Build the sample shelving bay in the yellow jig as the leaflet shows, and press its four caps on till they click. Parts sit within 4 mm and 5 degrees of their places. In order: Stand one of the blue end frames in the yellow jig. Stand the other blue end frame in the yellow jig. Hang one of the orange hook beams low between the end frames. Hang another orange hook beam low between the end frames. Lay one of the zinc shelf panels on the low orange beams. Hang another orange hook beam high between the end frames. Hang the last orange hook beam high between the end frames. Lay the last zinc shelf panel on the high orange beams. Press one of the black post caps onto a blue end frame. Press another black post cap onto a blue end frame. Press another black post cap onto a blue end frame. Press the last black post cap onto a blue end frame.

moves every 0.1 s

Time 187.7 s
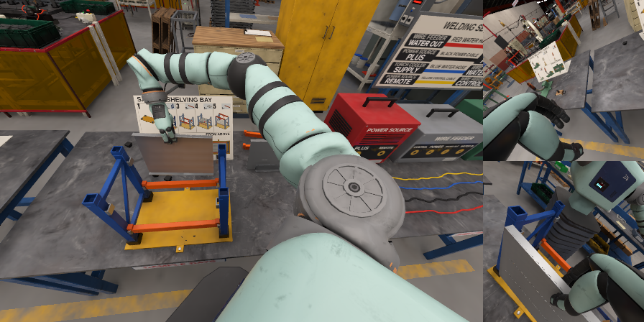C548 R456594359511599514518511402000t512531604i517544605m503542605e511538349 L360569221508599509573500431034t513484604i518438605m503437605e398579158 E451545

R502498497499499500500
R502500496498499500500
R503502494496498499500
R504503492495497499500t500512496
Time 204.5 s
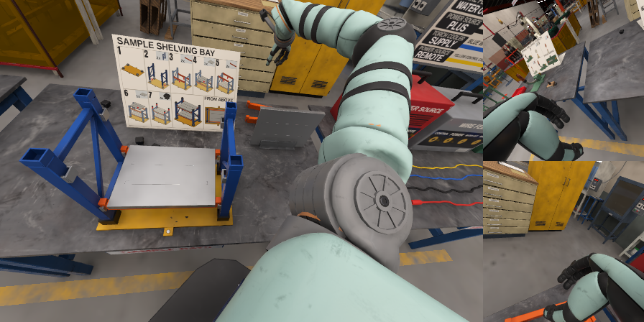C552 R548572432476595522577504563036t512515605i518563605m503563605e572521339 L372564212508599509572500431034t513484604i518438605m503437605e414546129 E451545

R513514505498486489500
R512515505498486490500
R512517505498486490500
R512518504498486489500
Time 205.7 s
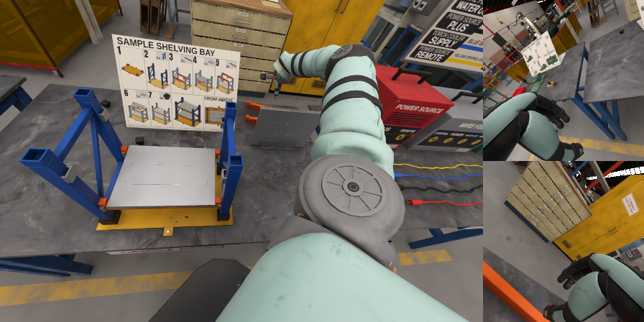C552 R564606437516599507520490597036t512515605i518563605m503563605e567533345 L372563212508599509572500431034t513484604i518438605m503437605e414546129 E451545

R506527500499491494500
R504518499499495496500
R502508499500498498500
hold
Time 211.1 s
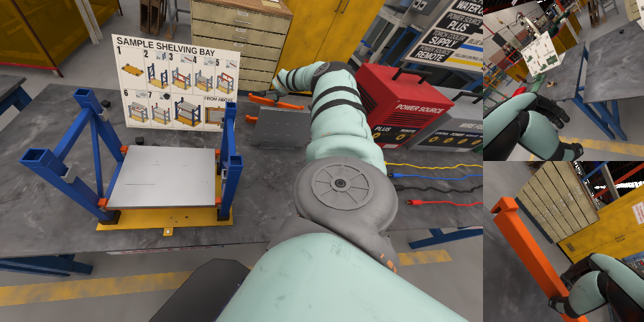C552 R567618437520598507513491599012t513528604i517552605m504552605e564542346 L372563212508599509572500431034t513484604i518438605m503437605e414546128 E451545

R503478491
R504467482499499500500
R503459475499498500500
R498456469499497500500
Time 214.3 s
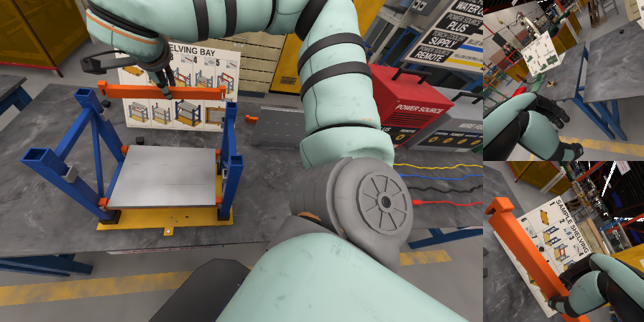C552 R470563349517598510481493598012t513527605i519551605m504552605e539512343 L372564212508599509572500431034t513484604i518438605m503437605e414546129 E451545

R501498500
hold
R502498496499500500500
R503499492
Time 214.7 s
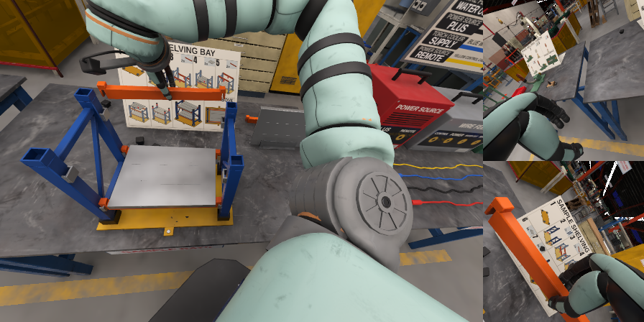C552 R471563348517598509481494598012t513527605i519551605m504552605e539512343 L372564212508599509572500431034t513484604i518438605m503437605e414546129 E451545

R504500487498501500500
R504500484
R502499486499501500500
R501499489
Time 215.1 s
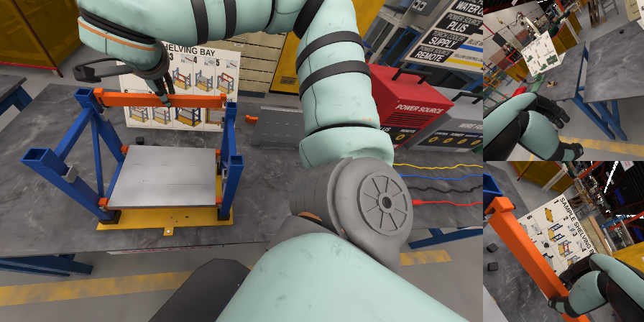C552 R471564342517598508482496598012t513527605i519551605m504552605e537511343 L372564212508599509572500431034t513484604i518438605m503437605e414546129 E451545

R499499492500501500500
R498499494500503500500
R499498494499504500500
R501498493500505500500
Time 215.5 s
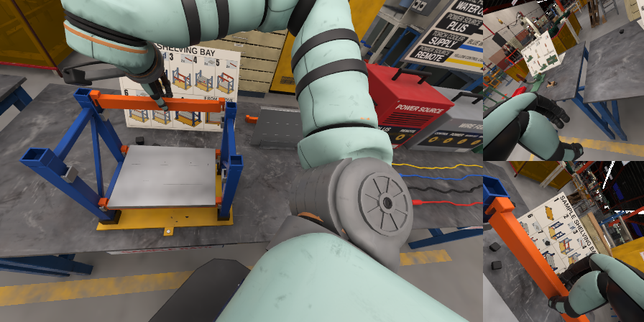C552 R470564339518598506487496599012t513527605i519551605m504552605e534511342 L372564212508599509572500431034t513484604i518438605m503437605e414546129 E451545

R502499493500505500500e492494496
R502499495500504500500e494494496
R502499497500503500500
R502499498
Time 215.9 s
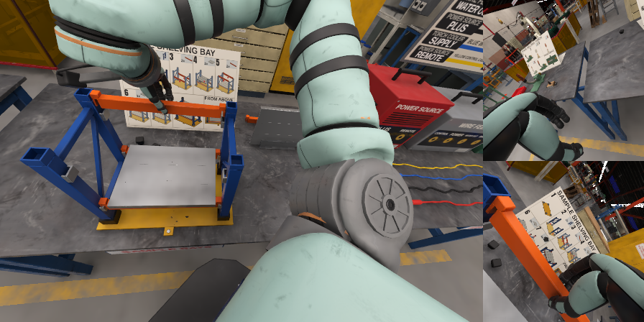C552 R471565337518598505493496600012t513527605i519551605m504552605e532509341 L372564212508599509572500431034t513484604i518438605m503437605e414546129 E451545

hold
hold
hold
hold
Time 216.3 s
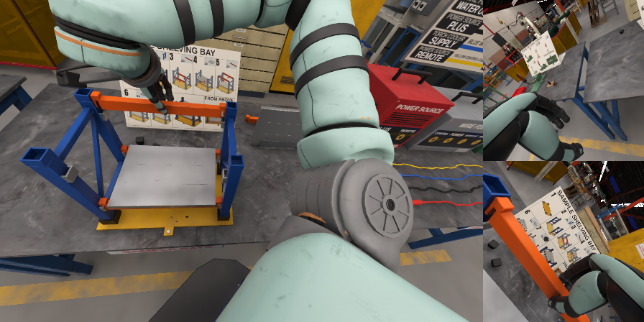C552 R471565337518598505493496600012t513527605i519551605m504552605e532508341 L372563212508599509572500431034t513484604i518438605m503437605e414546129 E451545

R502499500
R503499501
hold
hold
hold
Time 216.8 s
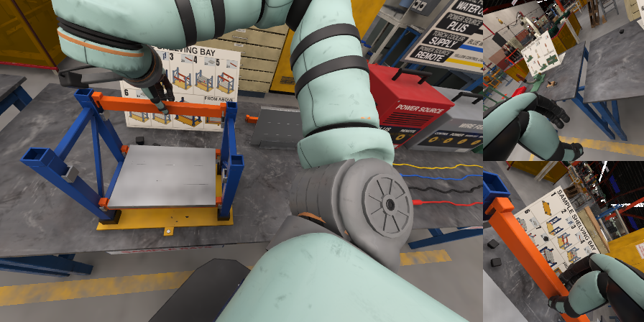C552 R471565337519598505493496600012t513527605i519551605m504552605e533509341 L372564212508599509572500431034t513484604i518438605m503437605e414546129 E451545

R501501499501501499500
R501504499
R501505499501500499500
R502505500
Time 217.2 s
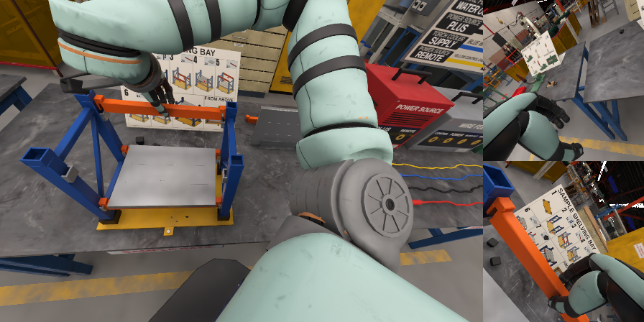C552 R471567337520598506493495600012t513527605i519551605m504552605e531509341 L372564212508599509572500431034t513484604i518438605m503437605e414546129 E451545

R502504500
R501503500500500500500
R501501500
R502499500
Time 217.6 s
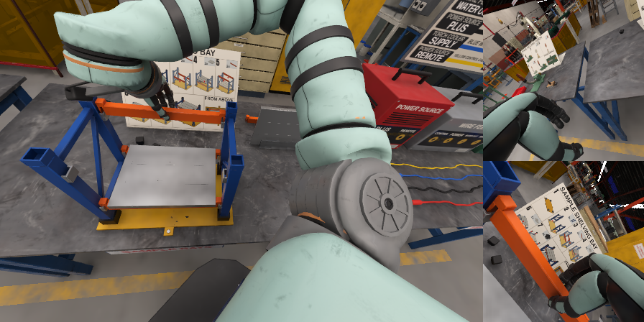C552 R471569337521598507493495600012t513527605i519551605m504552605e530510341 L372563212508599509572500431034t513484604i518438605m503437605e414546129 E451545

hold
hold
R502502500
R502505499499499500500
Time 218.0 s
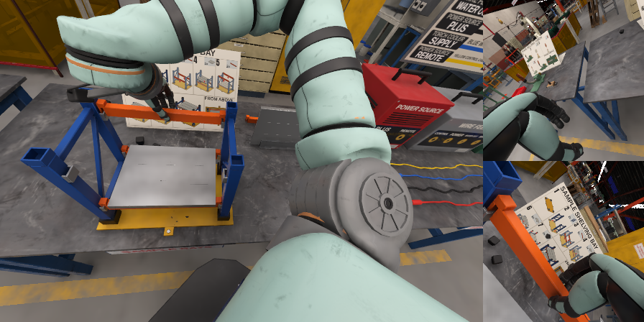C552 R471570337520598506493495600012t513527605i519551605m504552605e530510341 L372564212508599509572500431034t513484604i518438605m503437605e414546129 E451545

R502507499
R502506500
R502503500
hold
hold
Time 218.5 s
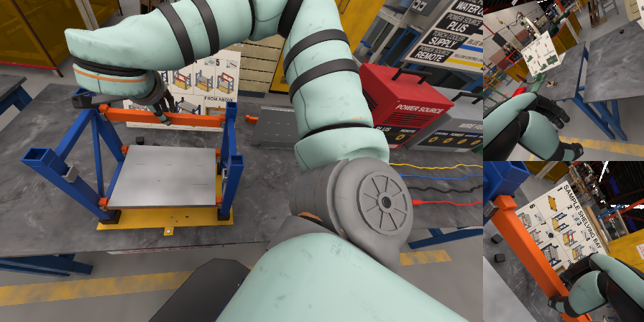C552 R471573337521598506492496600012t513527605i518552605m504552605e530512342 L372564212508599509572500431034t513484604i518438605m503437605e414546129 E451545

Rt501506498i499497499m500497499
Rt500499500i500499500m500499500
Ri500501500m500501500
Rt500499500i500502500m500502500
Rt500498500i500502500m500503500
Rt500497500i500503500m500503500
R501499500t500491500i500508500m500508500
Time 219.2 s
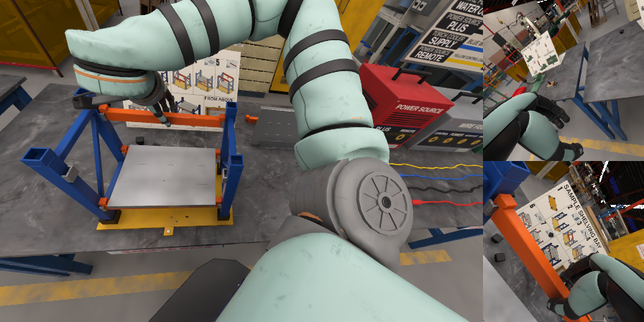C552 R471573337521598506492496600019t513524605i519555605m504556605e530512342 L372563212508599509572500431034t513484604i518438605m503437605e414546129 E451545

Rt500491500
Ri499506500
Rt500497500m500502500
hold
hold
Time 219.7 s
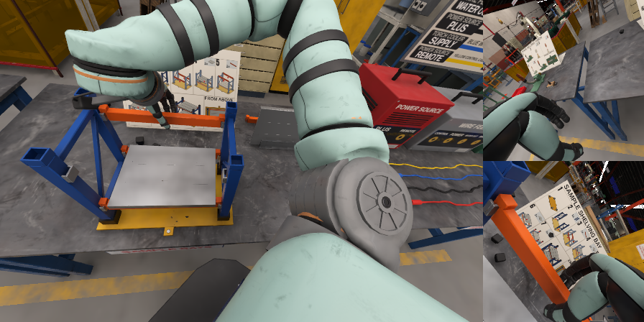C552 R471573337521598506492496600034t513516605i518562605m504562605e530512342 L372563212508599509572500431034t513484604i518438605m503437605e414546129 E451545

R501495500
R500489500
R500481500
R499474499
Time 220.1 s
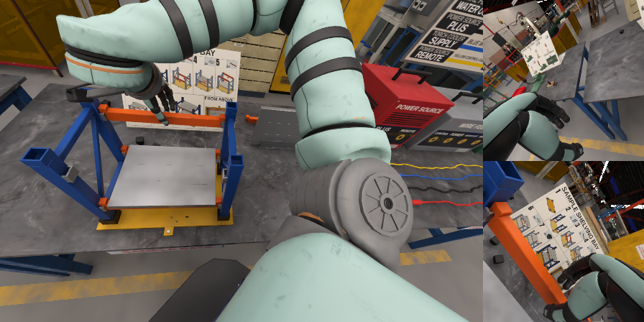C552 R471570337521598506492496600034t513516605i518563605m504562605e531510341 L372563212508599509572500431034t513484604i518438605m503437605e414546129 E451545

R499475499
R499481500
R500489500
R501495500
